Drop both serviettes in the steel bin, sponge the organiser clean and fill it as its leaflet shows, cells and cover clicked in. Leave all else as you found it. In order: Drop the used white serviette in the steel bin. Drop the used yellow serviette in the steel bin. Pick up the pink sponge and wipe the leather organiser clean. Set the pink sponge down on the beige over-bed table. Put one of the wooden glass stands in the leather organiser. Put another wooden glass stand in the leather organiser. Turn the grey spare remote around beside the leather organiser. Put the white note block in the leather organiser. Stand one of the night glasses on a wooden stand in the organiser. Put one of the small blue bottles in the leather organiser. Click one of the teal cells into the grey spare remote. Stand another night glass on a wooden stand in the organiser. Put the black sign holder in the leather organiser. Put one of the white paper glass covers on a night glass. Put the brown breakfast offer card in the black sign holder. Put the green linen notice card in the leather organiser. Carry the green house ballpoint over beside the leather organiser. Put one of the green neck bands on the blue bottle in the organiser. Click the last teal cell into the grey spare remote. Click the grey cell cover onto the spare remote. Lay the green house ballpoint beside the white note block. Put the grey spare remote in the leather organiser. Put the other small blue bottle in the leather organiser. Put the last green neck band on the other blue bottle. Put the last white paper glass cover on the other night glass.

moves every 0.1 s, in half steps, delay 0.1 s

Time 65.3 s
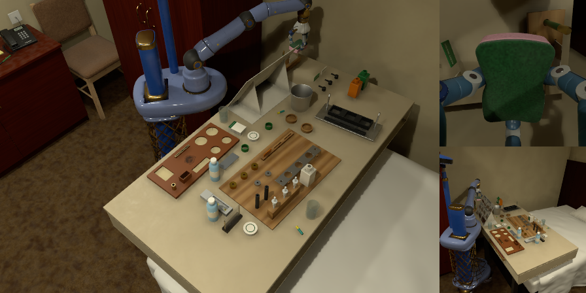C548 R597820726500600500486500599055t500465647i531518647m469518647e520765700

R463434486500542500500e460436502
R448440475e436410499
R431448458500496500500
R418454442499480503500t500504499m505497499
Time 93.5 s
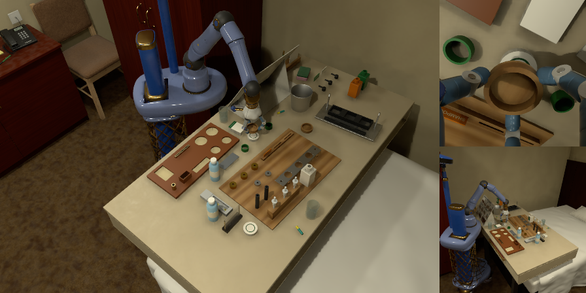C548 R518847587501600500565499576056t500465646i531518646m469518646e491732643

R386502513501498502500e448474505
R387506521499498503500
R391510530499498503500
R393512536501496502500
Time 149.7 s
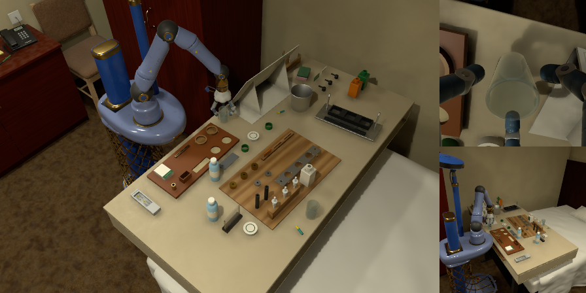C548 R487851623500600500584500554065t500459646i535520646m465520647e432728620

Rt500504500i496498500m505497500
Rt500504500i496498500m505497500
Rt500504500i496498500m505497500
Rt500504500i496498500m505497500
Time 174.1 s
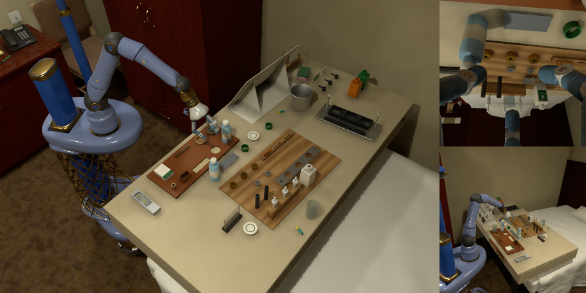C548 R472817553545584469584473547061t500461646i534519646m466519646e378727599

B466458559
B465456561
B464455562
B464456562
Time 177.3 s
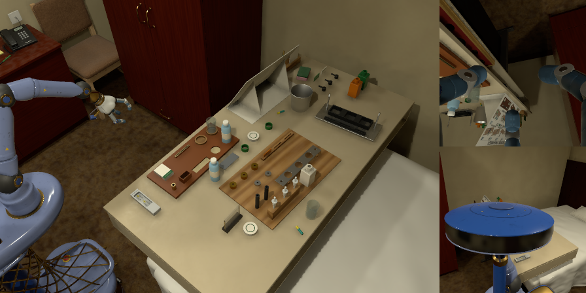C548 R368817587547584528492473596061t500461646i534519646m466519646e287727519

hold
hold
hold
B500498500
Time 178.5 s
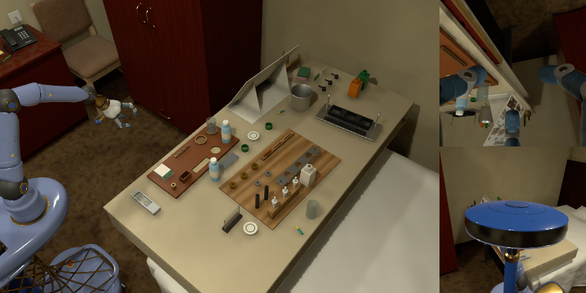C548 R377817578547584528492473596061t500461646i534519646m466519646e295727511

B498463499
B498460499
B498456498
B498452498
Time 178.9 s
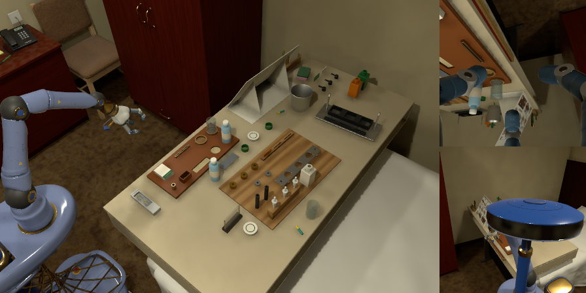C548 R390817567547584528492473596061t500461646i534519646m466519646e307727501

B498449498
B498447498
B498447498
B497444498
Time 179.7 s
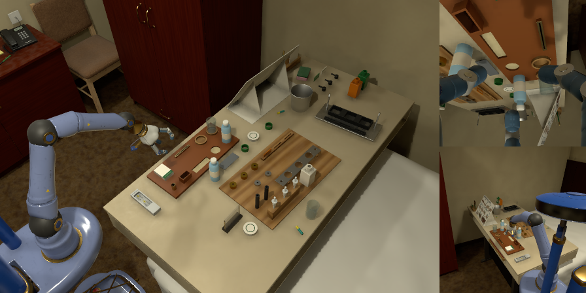C548 R427817534547584527494473596061t500461646i534519646m466519646e342727469

B497438498
B497437498
B497436498
B497437497
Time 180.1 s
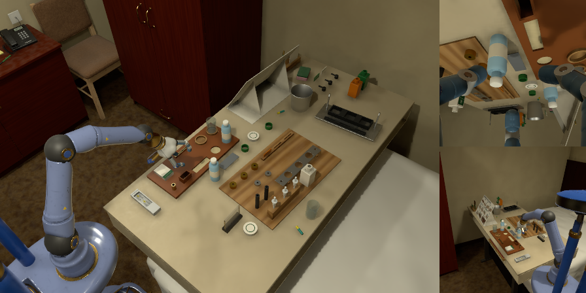C548 R447817515548584527494473596061t500461646i534519646m466519646e362727451

B497437497
B497439498
B497440498
B498441498
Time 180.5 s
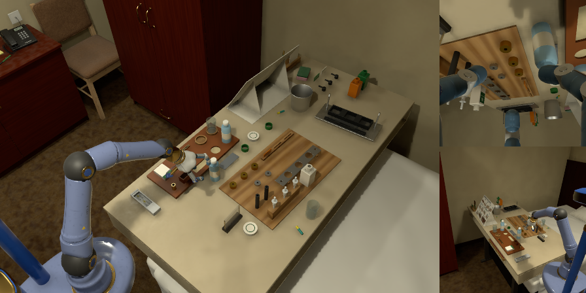C548 R468817496548584526495472596061t500461646i534519646m466519646e382727432

B498442498
B498444498
B497445498
B497449498
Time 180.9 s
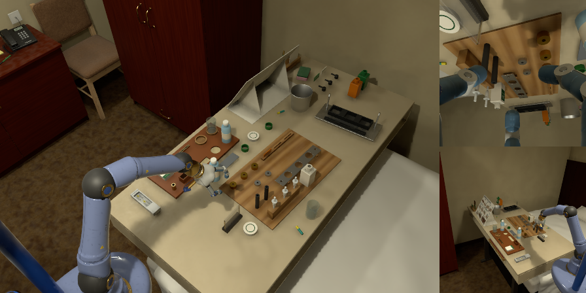C548 R487817479548584526496472596061t500461646i534519646m466519646e401727415

B498451498
B499455498
B498457499
B498461499
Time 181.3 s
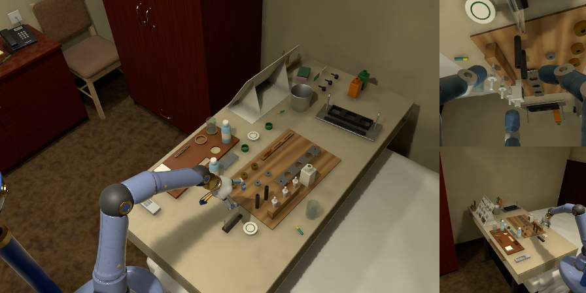C548 R502817464548584526496473596061t500461646i534519646m466519646e417727401

B498463499
B499468498
B499472499
B499476499
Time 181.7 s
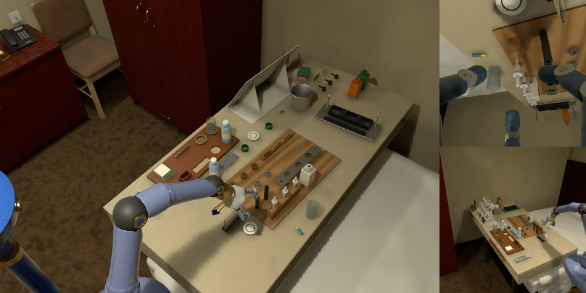C548 R514817453548584526497472596061t500461646i534519646m466519646e428727390

B499479499
B499484499
B499488500
B500492500
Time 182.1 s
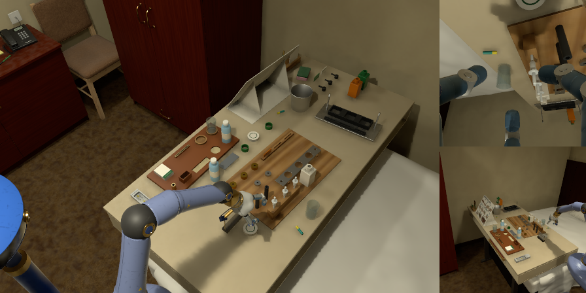C548 R520817447548584526497472596061t500461646i534519646m466519646e435727383

hold
hold
hold
hold
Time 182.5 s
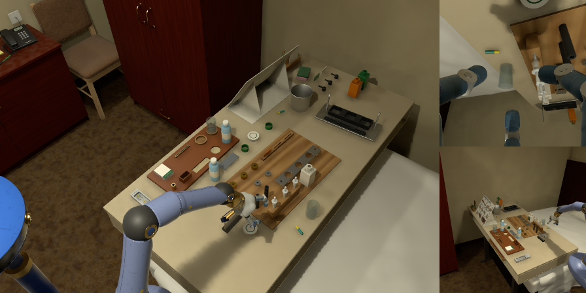C548 R521817446548584526497473596061t500461646i534519646m466519646e436727382

hold
hold
R513502501
R531508502
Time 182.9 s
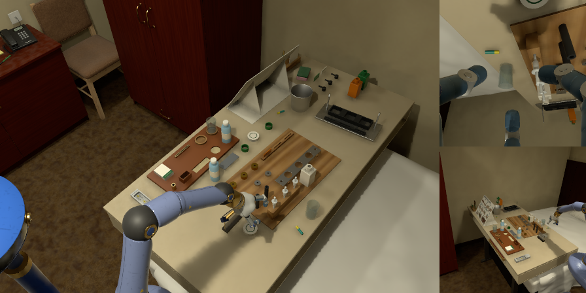C548 R521817446548584526497473596061t500461646i534519646m466519646e436727382

R555514506
R578520508500498500500
R596528510
R607536510502498499500
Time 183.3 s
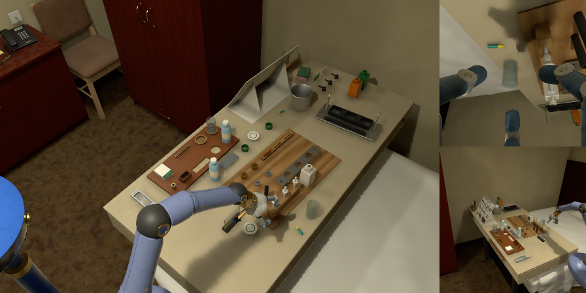C548 R534820447548584525496473596061t500461646i534519646m466519646e444731386

R597542508502498499500
R581544506
R563544505
R550546504502498499500
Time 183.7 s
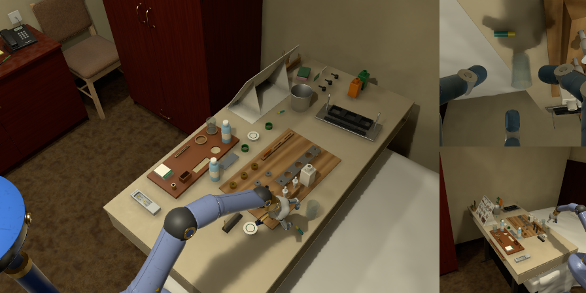C548 R554830449547584525496473596061t500461646i534519646m466519646e461743390

R534548503
R520550502
R509550500
R504548498
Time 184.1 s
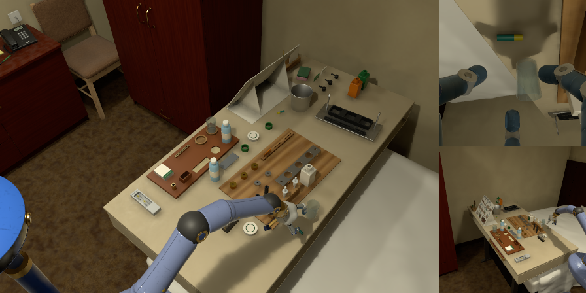C548 R560840450547584526495473596061t500461646i534519646m466519646e469752392

R500536500
R498522501
R498510501
hold
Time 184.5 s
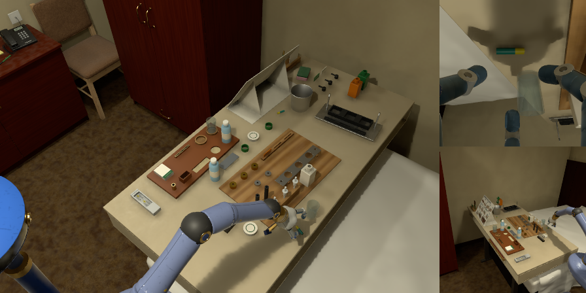C548 R560847450547584526495473596061t500461646i534519646m466519646e471755394

R500500500
hold
R500502500
R508508503
R516518506500498500500
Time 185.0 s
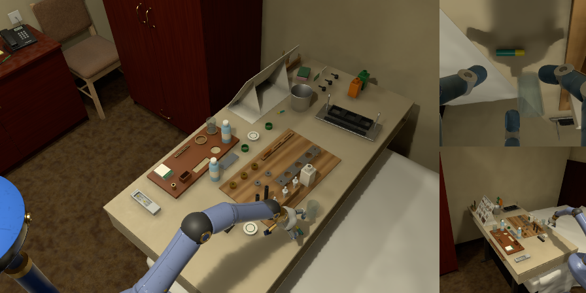C548 R561848450547584527495473596061t500461646i534519646m466519646e471755394

R526534510500496500500
R532544514t500502500i498499500m502499500
R532546514i497498500m504499500
R525540513t500509498i488493497m512493497
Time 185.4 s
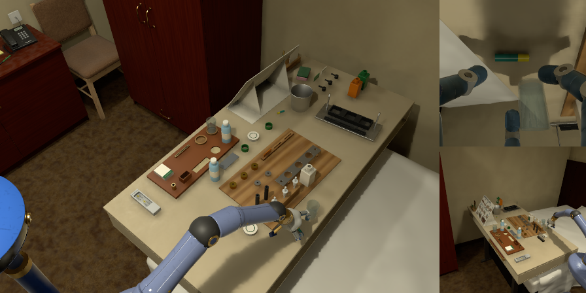C548 R566855452547584527493473596060t500462646i533519646m467518646e476763395

R517528508t500500501i499500500m501500500
R509518505t500508499i491495498m509495498
R503512501t500498501i504502501m496503501
R500508500i503502501
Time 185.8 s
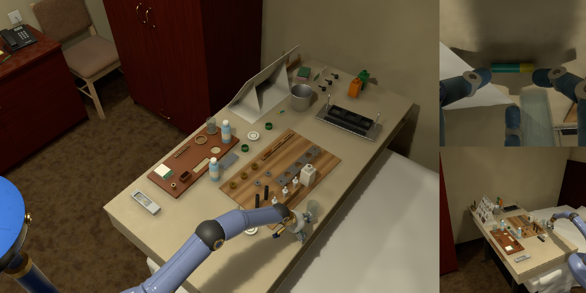C548 R569861454547584527493473596045t500468646i526515645m475515645e480771397

hold
R500504500i504502502
Ri502501501
Ri501500500
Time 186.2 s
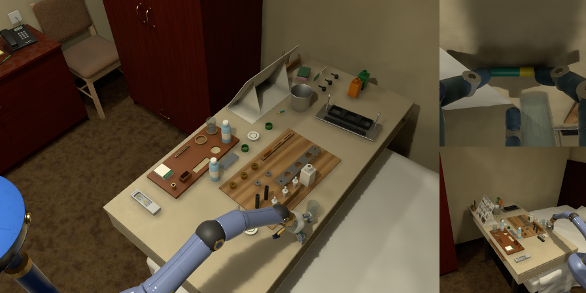C548 R569862454547584527493473596054t500465646i531518647m470518646e480772397

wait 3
R500502500t500499501
hold
R500504500t500498501
hold
hold
Rt500505500i496498500m503498500
hold
Ri496498500
Rt500501500i499499500m500499501
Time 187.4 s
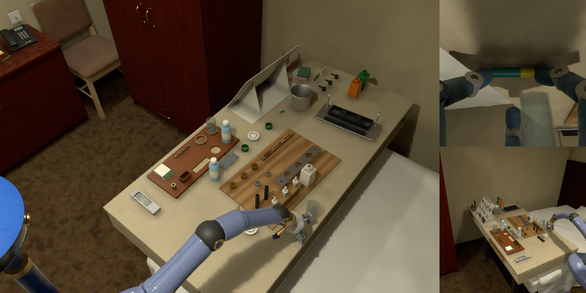C548 R569862454547584527493473596050t500468647i529518647m472517646e480772397

Rt500503499i495496498m503498499
Rt500504499i494495498m504497499
Rt500505499i494494498m505497499
hold
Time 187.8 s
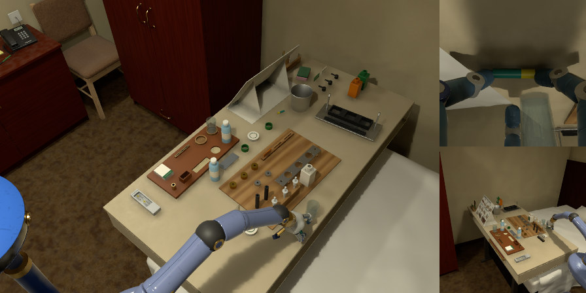C548 R569862454547584527493473596046t500469646i528518646m474515646e480772397

hold
hold
R500496500
R500488500
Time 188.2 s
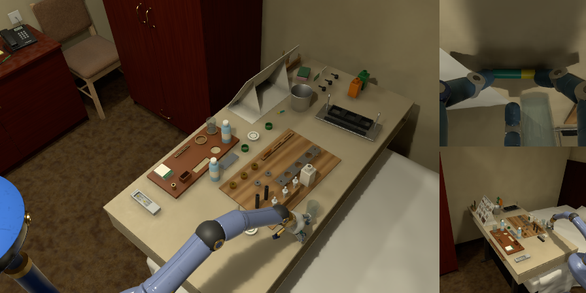C548 R569862454547584527493473596044t500470647i528518646m478513645e480772397

R498470501
R496450500
R490426498
R481410495500502500500
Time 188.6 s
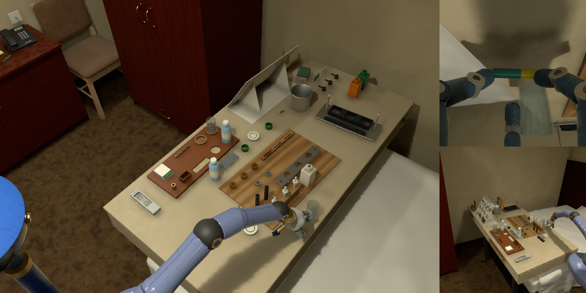C548 R569854454547584527493473596044t500469647i528518646m478513645e479768396

R466400493500504500500
R450404491498508501500
R431416487499510503500
R411432482499512503500t500505498i496493498
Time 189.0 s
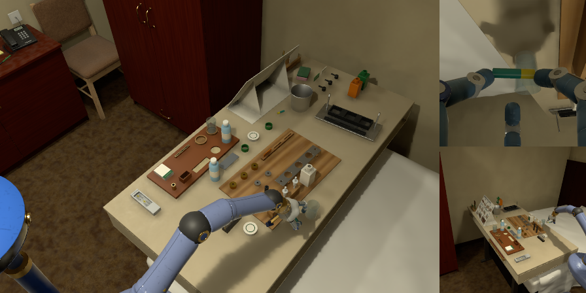C548 R560834452548584526497472596043t500469647i528518646m478513645e470754393

R399458479497516503500
R391482480496518502500
R388506479496518502500
R387524477496516502500
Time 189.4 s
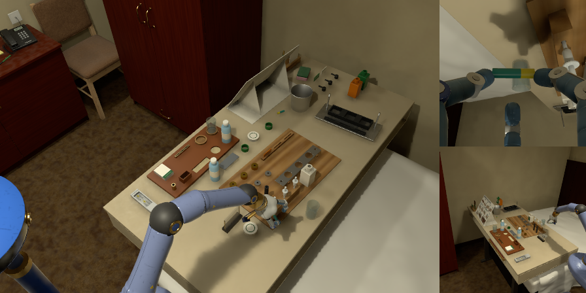C548 R539827448550584520507472596044t500469646i528517646m478513645e451738392

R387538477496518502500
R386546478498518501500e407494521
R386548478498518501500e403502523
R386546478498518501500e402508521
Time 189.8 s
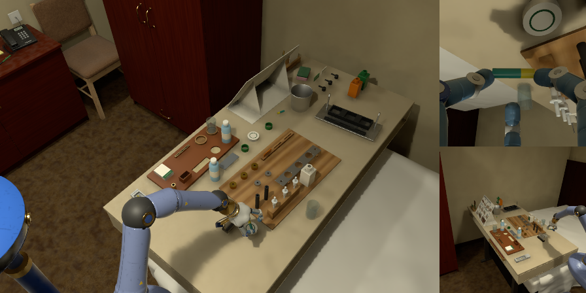C548 R515835443552585514519473594044t500469646i528517646m478513645e432734394

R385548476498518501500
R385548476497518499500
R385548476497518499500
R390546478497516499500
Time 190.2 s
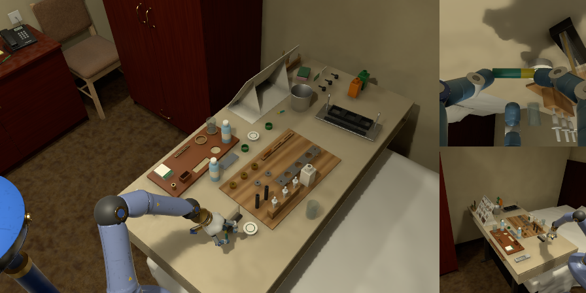C548 R490845438553584507531473591044t500469646i528517646m478513645e411736397

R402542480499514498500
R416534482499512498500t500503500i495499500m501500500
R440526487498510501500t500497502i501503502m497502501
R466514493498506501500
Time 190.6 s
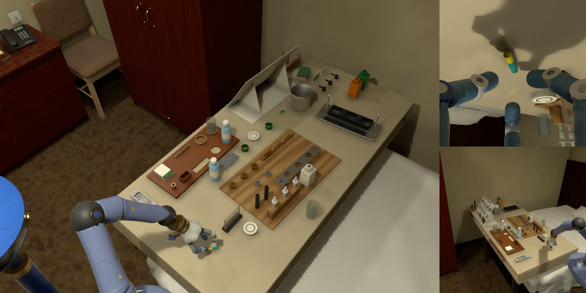C548 R470853434555584502539472588035t500475645i523512645m478513645e392742397

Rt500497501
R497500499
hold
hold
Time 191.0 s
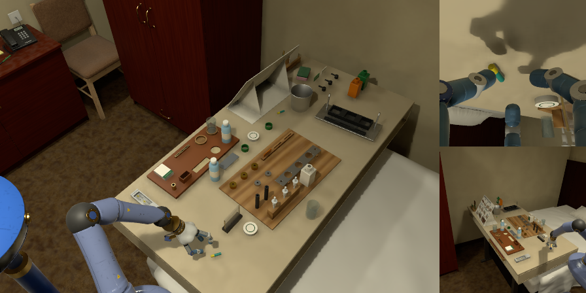C548 R468854433555584501541473587042t500471647i525514647m475514646e388744397

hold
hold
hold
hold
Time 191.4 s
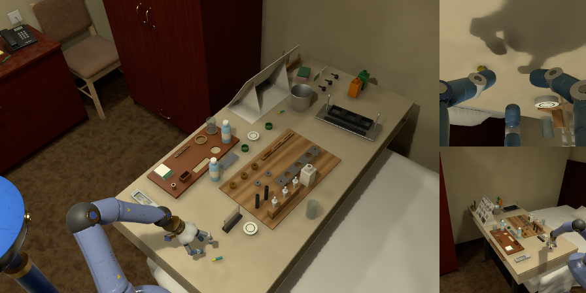C548 R468854433554584501541473587042t500471647i525514647m475514646e389744397

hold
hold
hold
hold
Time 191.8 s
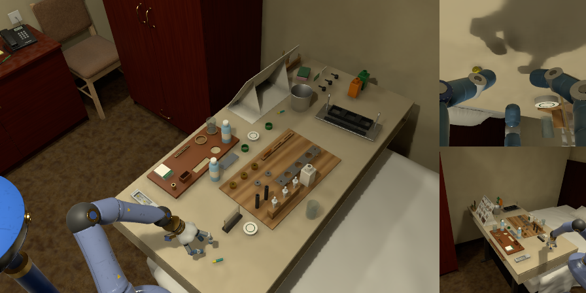C548 R468854433554584501541473587042t500471647i525514647m475514646e389744397

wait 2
Rt500496502i504502502m496502502
Rt500482504i514508503m484509504
Rt500466504i528516504m473515504
Rt500460500i534520501m466520501
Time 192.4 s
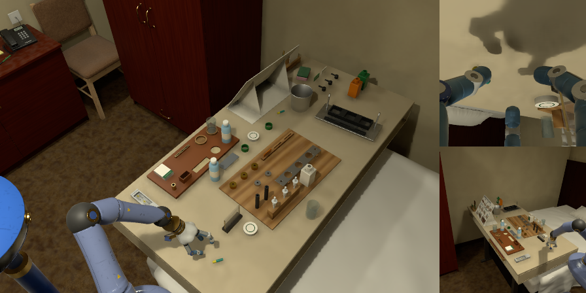C548 R468854433554584501541473587062t500460650i533519649m466519649e389744397

Rt500468497i530517497m474515498
Rt500481496i518511496m483510496
Rt500490497i511507496m488507496
Rt500496499i506504498
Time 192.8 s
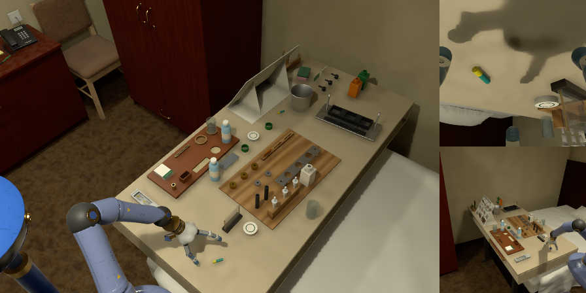C548 R468854433554584501541473587136t500422648i566538648m436537648e389744397

Rt500498500
R502500499t500498500
R507496495502502505500t500497499
R512494488504506514500t500504499i497498500m503498500
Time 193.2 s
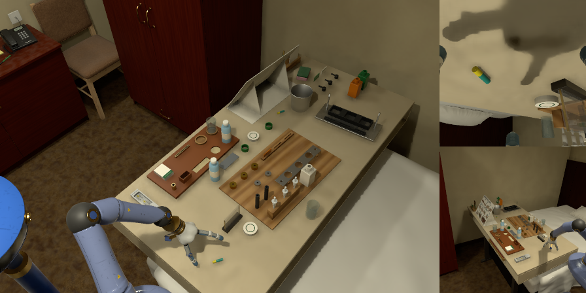C548 R468854433554584501541473587142t500418647i571541647m429541647e389744397

R522490480504512524500t500510500i492495500m508495500
R532486473504516535500t500512500i490494500m510494500
R543486464507520545500t500510500i491495500m510495500
R548486460506522550500t500507500i491495500m510495500
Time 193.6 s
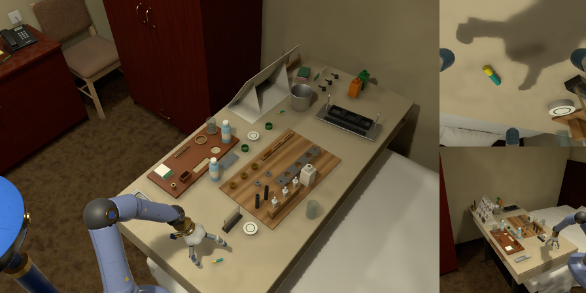C548 R473852428536593499554480582127t500428647i562536647m438535647e405735394

R545488463506520548500t500506500i491495500m510494500
R537492471505518541500t500505500i491494500m510494500
R526498480504512529500t500506500i491494500m510494500
R514500487501508517500t500507500i490494500m510494500
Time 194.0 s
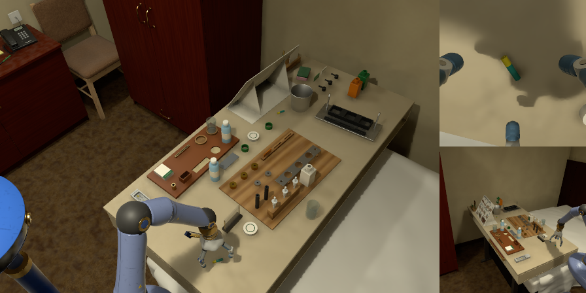C548 R481851421506600500569496572104t500436647i551529647m450529647e430729387

R506500493500504509500t500508500i490495500m510494500
Rt500508499i490495498m510494496
Rt500508500i490494494m510494492
Rt500509500i490494490m510494488
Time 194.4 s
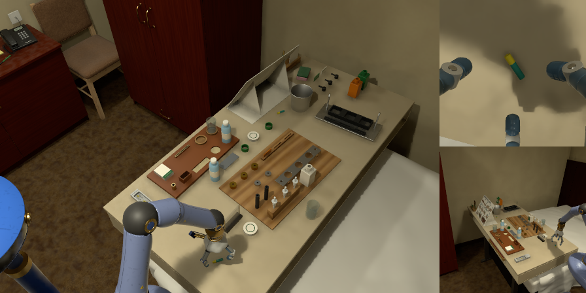C548 R482851420500600500571500571079t500446647i539523646m463521645e435730387

Rt500509500i489494488m510494489
Rt500511494i490494491m510495493
Rt500512489i490494495m510495497
Rt500512487i492495498m505497499
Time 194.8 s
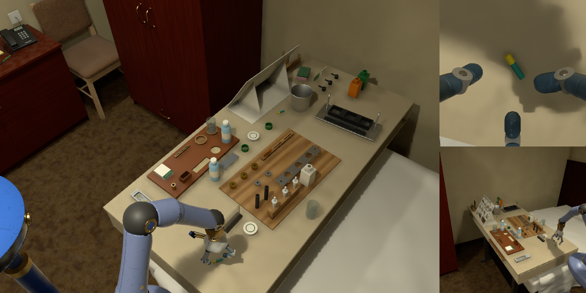C548 R482851420500600500571500571051t500459644i526515633m475514633e435730387

Rt500512491i495497500m504497500
Rt500509496i497498500
Rt500507499
Rt500505500
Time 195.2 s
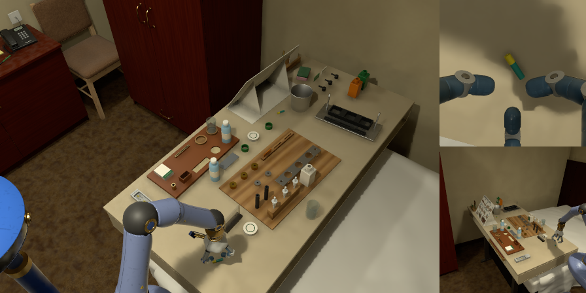C548 R482851420500600500571500571033t500473633i520511633m480511633e435730387

Rt500504500
R500502500
R500504500
R500506500t500501500
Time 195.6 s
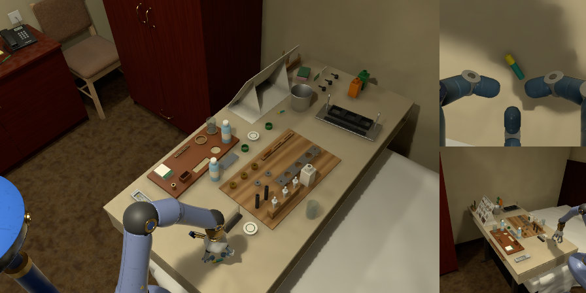C548 R482851420500600500571500571029t500477633i519511633m481511633e435730387

R500506500500498500500
R500508500
R500508500
R499508498
